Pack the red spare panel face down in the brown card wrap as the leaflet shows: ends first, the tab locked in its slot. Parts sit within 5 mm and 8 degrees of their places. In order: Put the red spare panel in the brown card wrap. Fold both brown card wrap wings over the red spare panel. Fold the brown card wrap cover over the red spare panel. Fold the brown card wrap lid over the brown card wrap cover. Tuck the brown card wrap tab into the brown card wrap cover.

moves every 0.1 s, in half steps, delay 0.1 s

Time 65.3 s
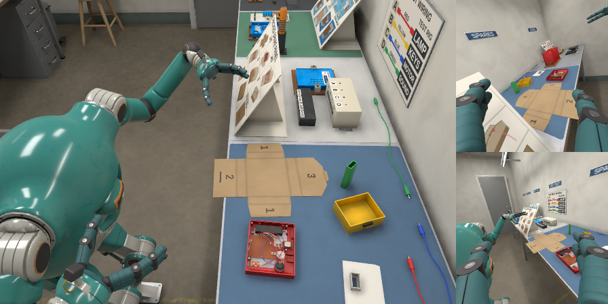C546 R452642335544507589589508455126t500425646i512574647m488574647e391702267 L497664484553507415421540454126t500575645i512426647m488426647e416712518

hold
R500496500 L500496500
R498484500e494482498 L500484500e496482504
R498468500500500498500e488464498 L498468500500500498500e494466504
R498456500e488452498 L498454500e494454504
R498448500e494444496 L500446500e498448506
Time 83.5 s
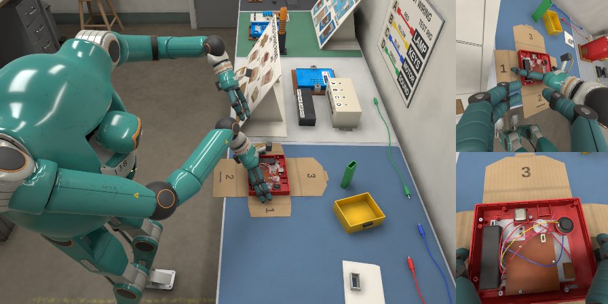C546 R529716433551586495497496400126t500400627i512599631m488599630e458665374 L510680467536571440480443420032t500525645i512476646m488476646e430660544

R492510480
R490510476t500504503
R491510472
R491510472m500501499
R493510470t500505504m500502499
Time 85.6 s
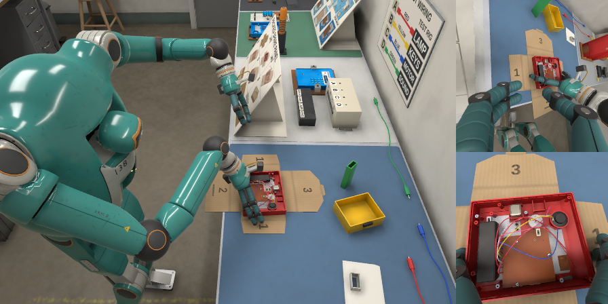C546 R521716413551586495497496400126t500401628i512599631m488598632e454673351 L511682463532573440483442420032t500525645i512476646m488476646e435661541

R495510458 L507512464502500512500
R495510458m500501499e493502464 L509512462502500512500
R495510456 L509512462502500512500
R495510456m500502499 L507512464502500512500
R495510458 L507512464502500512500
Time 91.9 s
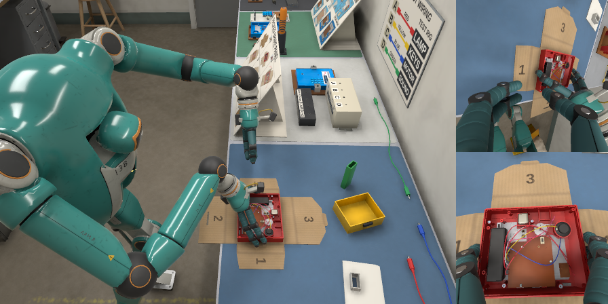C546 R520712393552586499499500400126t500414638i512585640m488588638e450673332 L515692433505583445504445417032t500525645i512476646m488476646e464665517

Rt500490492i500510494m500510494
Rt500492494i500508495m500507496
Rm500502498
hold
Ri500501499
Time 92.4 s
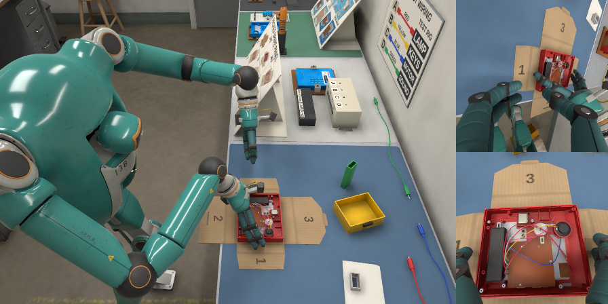C546 R520712393552586499499500400126t500403630i512596633m488596633e450673332 L515692433505583445504445417032t500525645i512476646m488476646e464665517

hold
R500490500
R500470500
R500454500
R500452500
R500462500e514482498
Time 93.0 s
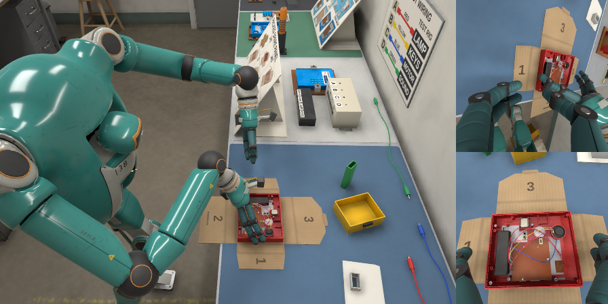C546 R520705393552586499499500400126t500403630i512596633m488595633e451672332 L515692433505583445504445417032t500525645i512476646m488476646e464665517

Re510486498
hold
hold
hold
R496482488508498508500t500508507i500491506m500491506 L500514500500508502500
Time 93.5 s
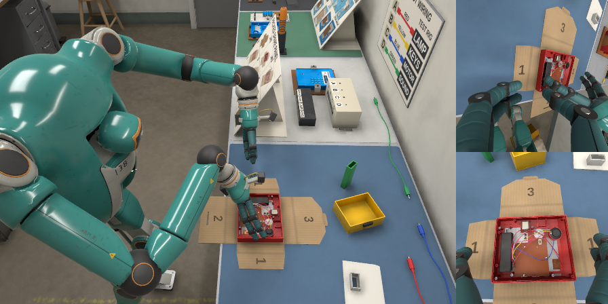C546 R520702393552586499499500400126t500403630i512596633m488595633e453669331 L515692433505583445504445417032t500525645i512476646m488476646e464665517

R490466476516496514500t500512509i500488508m500488508 L500526498500514502500
R489464468520496514500t500513509i500488508m500488508 L500532498502518502500
R489470466520496514500t500513509i500488508m500488508 L500530498502518502500
R491474464520494514500t500510507i500488507m500488507 L500528498502518502500
R493478464520494514500t500510505i500488505m500488505 L500526498502516502500
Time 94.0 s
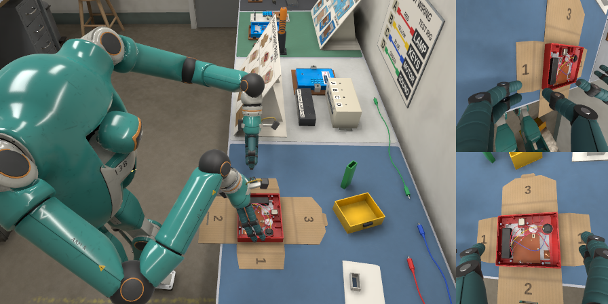C546 R517694387541590514501515401126t500418642i512581643m488581643e451668324 L515699432496584446493446416032t500525645i512476646m488476646e465666515

R493484464518494516500t500511503i500487503m500487503 L500524498500516500500
R495486464518496516500i500489501m500489501 L500522498500516500500
R495488464520496514500i500487500m500488500 L502520500502518502500
R497492464520494514500t500503500i500488500m500489500 L502518500502516502500
R497496464520494514500t500507500i500488500m500489500e486492474 L500516498502512502500
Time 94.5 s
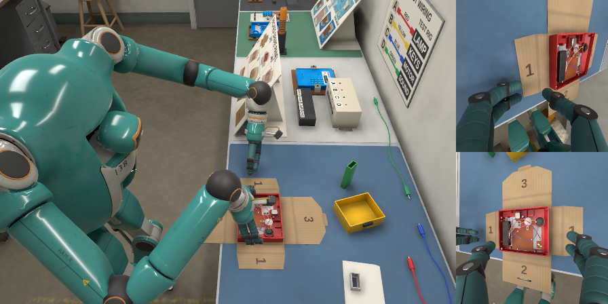C546 R515690378528591532503532405113t500431646i512561647m488561647e446667316 L515705432486584448481446418032t500525645i512476646m488476646e467667511

R499498464518494514500t500510499i500488500m500488500 L500516498502508500500
R499500464516494514500t500510499i500488500m500488500 L500514500
R499506464516490514500t500509499i500488500m500488500 L500514500500502500500
R497516464512486514500t500509500i500488500m500488500 L500512500
R497526462508482514500t500509500i500488500m500488500 L500510498
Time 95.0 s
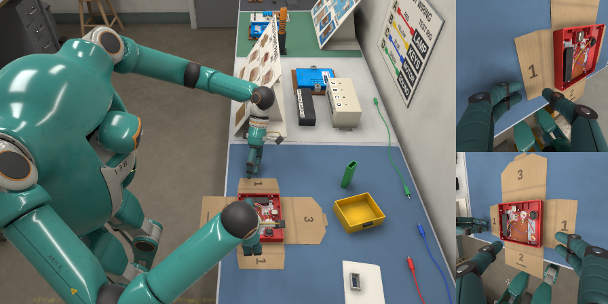C546 R514690368513587548505547412082t500444645i512543647m488544647e443666311 L515709432483585449477447419032t500525645i512476646m488476646e468667509

R499536462508482512500t500510500i500488500m500488500 L500508500
R499542462508480512500t500510500i500488500m500488500 L500506500
R499544466506480512500t500510500i500489500m500489500
R501542472506482512500t500510500i500495500m500495500
R502540478504486510500t500512500i500496500m500496500
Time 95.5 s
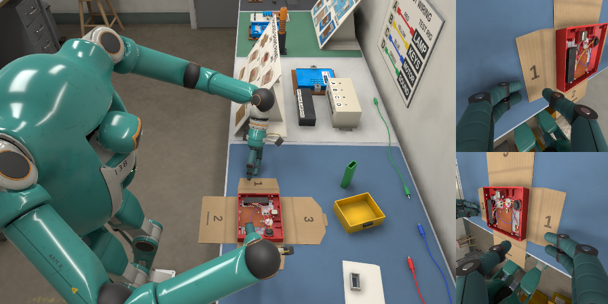C546 R513700359494584554514554417051t500459646i512526647m488527647e444665311 L515710432483585449477447419032t500525645i512476646m488476646e467668509

R502532484504488506500t500512500 Li500499501m500500501
R502526488502494504500t500505500i500499500m500499500
R502524490t500505499i500495499m500494499
R502520490t500503500i500499500m500499500
R502518492t500505499i500497499m500497499 Lm500499500
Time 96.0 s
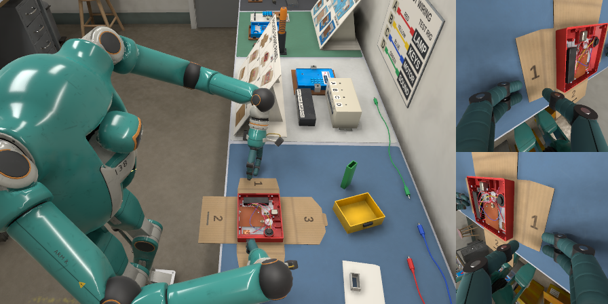C546 R513708355486582556516557420035t500471645i512522646m488523646e447664314 L515710432483585449477447419031t500525645i512477646m488477647e467668509

R502512494t500510497i500494498m500494498
Rt500502500i500502500m500502500
Rt500499501i500504501
Li500498501
Ri500504501m500503501
